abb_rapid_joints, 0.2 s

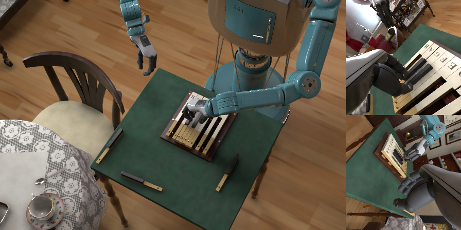R joints 98 79 -104 122 85 -28 -37, 477 -266 922, 41 -3 -91, 32 94 11, 22, tips 15 28 124, 21 65 125, 4 65 125. L joints 68 14 -56 73 77 -71 -47, 551 -3 877, 10 -3 -99, 0 100 -3, 22, tips 15 -28 125, 21 -65 125, 4 -65 125. Torso joints 271. Base. Camera 1291 390 2406, -41 -27 -87, -49 87 -4
T_ROB_R: MoveAbsJ [97.9,78.6,-104.5,121.5,85.4,-28.3,-36.6], vmax, fine, tool0;
T_ROB_R: g_MoveTo 22.2;
T_ROB_R: Set_thumb [15.0,27.9,124.3];
T_ROB_R: Set_index [20.9,65.4,125.2];
T_ROB_R: Set_middle [4.0,65.0,125.3];
T_ROB_L: MoveAbsJ [67.5,13.9,-56.1,73.3,76.5,-70.8,-47.4], vmax, fine, tool0;
T_ROB_L: g_MoveTo 21.8;
T_ROB_L: Set_thumb [14.8,-28.3,124.5];
T_ROB_L: Set_index [21.1,-65.1,124.9];
T_ROB_L: Set_middle [3.8,-65.1,125.2];
Set_torso [271.4];
Set_base [0.0,0.0,0.0];

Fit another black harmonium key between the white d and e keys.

T_ROB_R: MoveAbsJ [98.0,78.6,-104.5,121.6,85.1,-28.3,-36.3], vmax, fine, tool0;
T_ROB_R: Set_thumb [15.1,27.9,124.3];
T_ROB_R: Set_index [20.8,65.4,125.2];
T_ROB_R: Set_middle [4.1,65.0,125.3];
T_ROB_L: MoveAbsJ [65.5,21.0,-54.9,83.7,75.9,-71.6,-45.1], vmax, fine, tool0;
T_ROB_L: g_MoveTo 22.1;
T_ROB_L: Set_thumb [15.0,-28.1,124.5];
T_ROB_L: Set_index [21.1,-65.4,124.9];
T_ROB_L: Set_middle [3.8,-65.3,125.2];
